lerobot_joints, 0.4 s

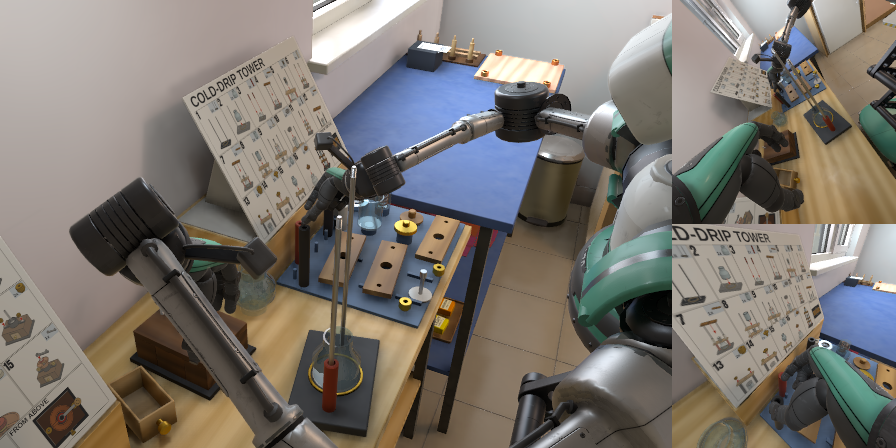R joints 83 42 -89 106 30 -93 147, 589 -165 959, 54 20 -82, 35 -94 0, 21, tips 15 21 124, 15 72 126, 6 44 74, -10 41 66, -22 39 60. L joints 71 59 -37 87 106 -98 -50, 490 298 1100, 0 0 -100, -21 98 0, 66, tips 15 -6 124, 24 -86 125, 6 -87 126, -10 -40 66, -21 -39 60. Torso joints 269. Base. Camera 186 704 1565, 31 -78 -55, -92 -40 4
{"right_j1.pos": 83.3, "right_j2.pos": 41.9, "right_j3.pos": -88.8, "right_j4.pos": 106.4, "right_j5.pos": 30.3, "right_j6.pos": -92.5, "right_j7.pos": 147.2, "right_grip.pos": 22, "right_thumb_x.pos": 15.2, "right_thumb_y.pos": 21.3, "right_thumb_z.pos": 124.2, "right_index_x.pos": 14.6, "right_index_y.pos": 71.7, "right_index_z.pos": 125.8, "right_middle_x.pos": 6.4, "right_middle_y.pos": 43.6, "right_middle_z.pos": 74.3, "right_ring_x.pos": -9.9, "right_ring_y.pos": 40.7, "right_ring_z.pos": 66.3, "right_little_x.pos": -21.7, "right_little_y.pos": 38.7, "right_little_z.pos": 59.8, "left_j1.pos": 70.8, "left_j2.pos": 59.2, "left_j3.pos": -37.2, "left_j4.pos": 86.8, "left_j5.pos": 105.6, "left_j6.pos": -97.8, "left_j7.pos": -49.7, "left_grip.pos": 68, "left_thumb_x.pos": 15.3, "left_thumb_y.pos": -6.1, "left_thumb_z.pos": 124.4, "left_index_x.pos": 24.0, "left_index_y.pos": -86.5, "left_index_z.pos": 125.4, "left_middle_x.pos": 6.3, "left_middle_y.pos": -86.9, "left_middle_z.pos": 125.7, "left_ring_x.pos": -9.9, "left_ring_y.pos": -40.1, "left_ring_z.pos": 65.9, "left_little_x.pos": -21.5, "left_little_y.pos": -38.7, "left_little_z.pos": 59.7, "t1.pos": 269.0, "forward.pos": 0.0, "left.pos": 0.0, "turn_left.pos": 0.0}

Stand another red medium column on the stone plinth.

{"right_j1.pos": 83.0, "right_j2.pos": 45.0, "right_j3.pos": -90.3, "right_j4.pos": 100.4, "right_j5.pos": 30.2, "right_j6.pos": -84.0, "right_j7.pos": 143.8, "right_grip.pos": 22, "right_thumb_x.pos": 15.4, "right_thumb_y.pos": 21.4, "right_thumb_z.pos": 124.2, "right_index_x.pos": 14.5, "right_index_y.pos": 71.3, "right_index_z.pos": 125.8, "right_middle_x.pos": 6.3, "right_middle_y.pos": 43.0, "right_middle_z.pos": 74.0, "right_ring_x.pos": -9.9, "right_ring_y.pos": 40.7, "right_ring_z.pos": 66.5, "right_little_x.pos": -21.5, "right_little_y.pos": 38.8, "right_little_z.pos": 59.8, "left_j1.pos": 70.9, "left_j2.pos": 59.2, "left_j3.pos": -37.1, "left_j4.pos": 86.8, "left_j5.pos": 105.6, "left_j6.pos": -97.9, "left_j7.pos": -49.7, "left_grip.pos": 68, "left_thumb_x.pos": 15.5, "left_thumb_y.pos": -6.0, "left_thumb_z.pos": 124.4, "left_index_x.pos": 24.0, "left_index_y.pos": -86.6, "left_index_z.pos": 125.5, "left_middle_x.pos": 6.3, "left_middle_y.pos": -87.0, "left_middle_z.pos": 125.7, "left_ring_x.pos": -9.9, "left_ring_y.pos": -40.2, "left_ring_z.pos": 65.8, "left_little_x.pos": -21.2, "left_little_y.pos": -38.7, "left_little_z.pos": 59.9, "t1.pos": 268.3, "forward.pos": 0.0, "left.pos": 0.0, "turn_left.pos": 0.0}
